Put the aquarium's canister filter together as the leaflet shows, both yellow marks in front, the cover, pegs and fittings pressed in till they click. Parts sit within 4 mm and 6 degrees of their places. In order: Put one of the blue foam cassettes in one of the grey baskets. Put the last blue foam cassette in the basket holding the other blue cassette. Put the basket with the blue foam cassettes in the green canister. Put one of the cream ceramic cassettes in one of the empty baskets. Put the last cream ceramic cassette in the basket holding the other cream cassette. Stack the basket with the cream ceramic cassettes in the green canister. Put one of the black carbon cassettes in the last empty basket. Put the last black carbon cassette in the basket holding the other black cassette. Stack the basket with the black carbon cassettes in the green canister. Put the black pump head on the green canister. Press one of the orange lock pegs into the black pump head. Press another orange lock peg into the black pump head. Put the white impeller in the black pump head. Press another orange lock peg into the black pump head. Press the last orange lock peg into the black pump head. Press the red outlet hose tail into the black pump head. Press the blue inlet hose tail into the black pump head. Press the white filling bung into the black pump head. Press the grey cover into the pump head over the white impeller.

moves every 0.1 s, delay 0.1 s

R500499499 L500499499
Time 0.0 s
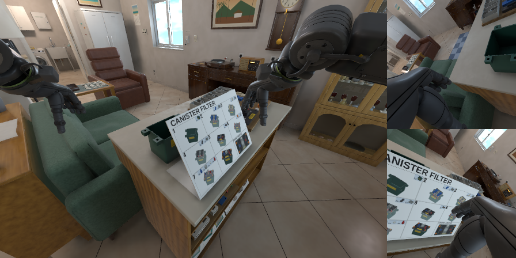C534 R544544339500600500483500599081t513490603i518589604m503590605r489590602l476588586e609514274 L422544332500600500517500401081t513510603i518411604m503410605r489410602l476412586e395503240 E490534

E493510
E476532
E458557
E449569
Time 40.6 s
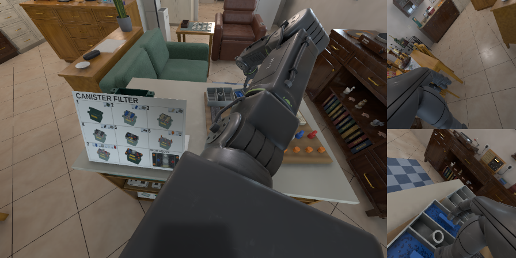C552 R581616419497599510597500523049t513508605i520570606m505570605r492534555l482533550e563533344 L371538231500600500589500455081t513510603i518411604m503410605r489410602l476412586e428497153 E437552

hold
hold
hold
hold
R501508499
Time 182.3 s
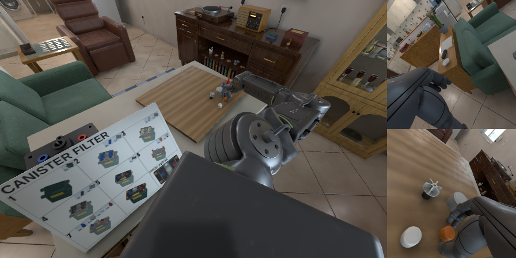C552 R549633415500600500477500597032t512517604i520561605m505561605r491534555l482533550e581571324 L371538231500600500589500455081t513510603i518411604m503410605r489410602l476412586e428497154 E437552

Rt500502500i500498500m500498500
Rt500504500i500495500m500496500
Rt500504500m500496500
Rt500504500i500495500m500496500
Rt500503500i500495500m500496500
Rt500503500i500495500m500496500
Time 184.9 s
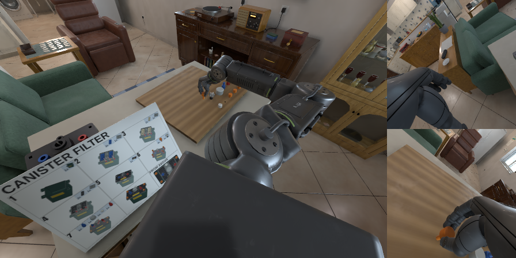C552 R510610397500600501445499584014t512525604i520550605m507552605r492535548l482535543e580565329 L371538231500600500589500455081t513510603i518411604m503410605r489410602l476412586e428497154 E437552

R439485470499486501500
R439485470500486501500e478491525
R439485471500486501500e474489527
R439484471500486500500e469487529
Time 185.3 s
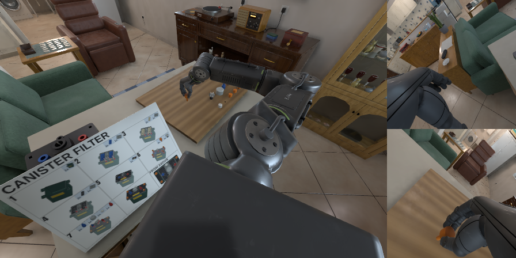C552 R489606387500600501432500574013t513526604i520550605m506553605r492536547l482535543e572561337 L371538231500600500589500455081t513510603i518411604m503410605r489410602l476412586e429497153 E437552

R439484471500486500500
R440484471500486500500
R440484471500486501500
R440484471500486501500
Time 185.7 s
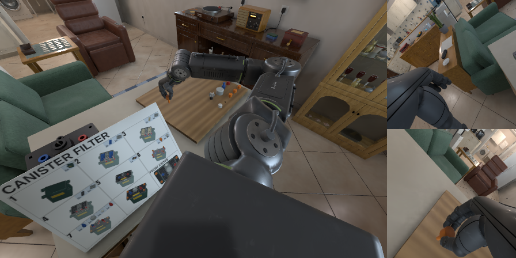C552 R468601378501600501421500561013t513526604i520550605m506553605r492536547l482535543e560555347 L371539231500600500589500455081t513510603i518411604m503410605r489410602l476412586e429497153 E437552

R439484471500486501500
R439485470499486501500
R439485470499486501500
R440485469500486501500
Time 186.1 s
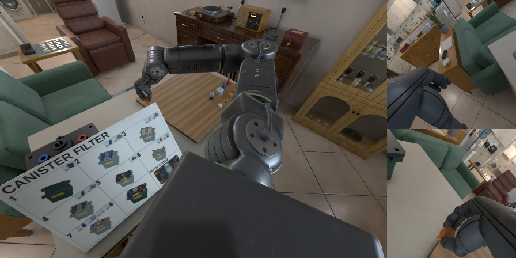C552 R447596368500600500412500548013t513526604i520550605m506553605r492536547l482535543e543546355 L371539231500600500589500455081t513510603i518411604m503410605r489410602l476412586e429497153 E437552

R440486469500486501500e442475508
R441488467500486501500e440476504
R442489466500486501500e440479500
R442490464500486501500
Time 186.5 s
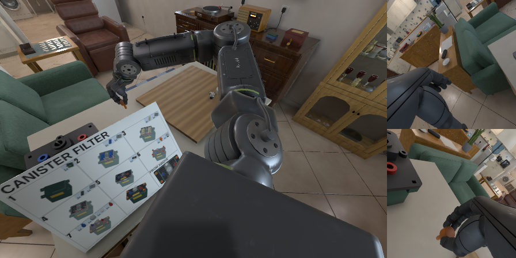C552 R426591358500600500405500532013t513526604i520550605m506553605r492536547l482535543e523538357 L371538231500600500589500455081t513510603i518411604m503410605r489410602l476412586e429497153 E437552

R443492463500486501500
R444494461500486501500
R445495460500486501500
R446497458500486501500
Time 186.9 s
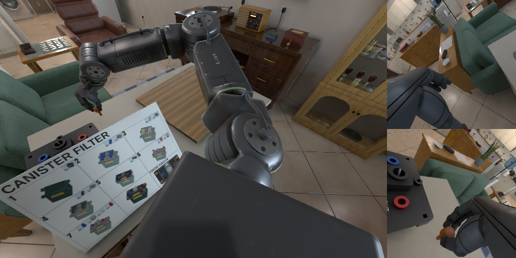C552 R407589345501600500401501516013t513526604i520550605m506553605r492536547l482535543e503535354 L372538230500600500589500455081t513510603i518411604m503410605r489410602l476412586e429497153 E437552

R447499457501486501500e443498479
R448500455501487501500e444499475
R449501454500487501500
R450503453500486501500
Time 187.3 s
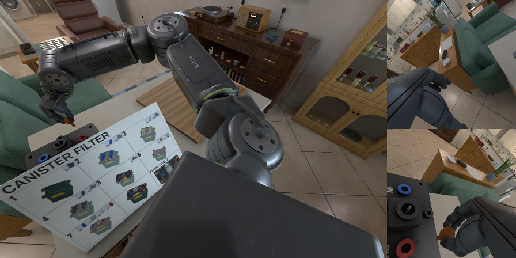C552 R389590330501600500400501500013t513526604i520550605m506553605r492536547l482535543e484535346 L372539230500600500589500455081t513510603i518411604m503410605r489410602l476412586e430497153 E437552

R452505453500486501500
R455506454500487502500
R459507456500488502500e457514462
R467506463500490501500
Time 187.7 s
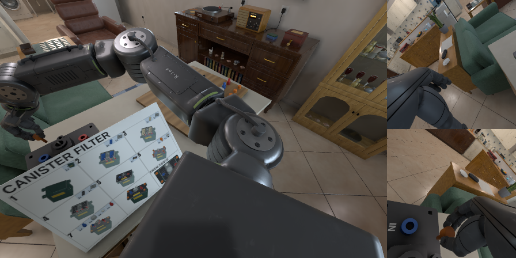C552 R373592314501600500401501484013t513526604i520550605m506553605r492536547l482535543e468540335 L372539230500600500589500455081t513510603i518411604m503410605r489410602l476412586e430497153 E437552

R476505471500492501500
R486502483t505526489
hold
hold
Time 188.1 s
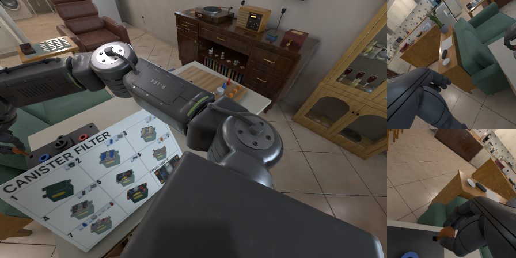C552 R366593306501600500403501477014t513525604i520550605m506552605r492536547l482535543e461542328 L372539230500600500589500455081t513510603i518411604m503410605r489410602l476412586e430497153 E437552

hold
hold
hold
hold
hold
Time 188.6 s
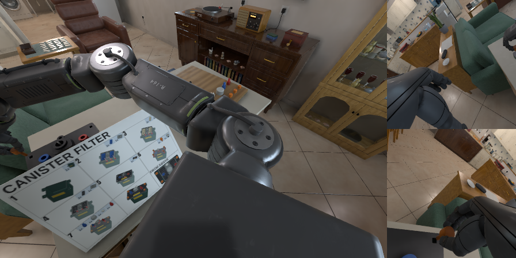C552 R366593306500600500403500477014t514525604i520550605m506552605r492536547l482535543e461542327 L372539230500600500589500455081t513510603i518411604m503410605r489410602l476412586e430497153 E437552

R503500502
hold
hold
Rt502526489i497486494
hold
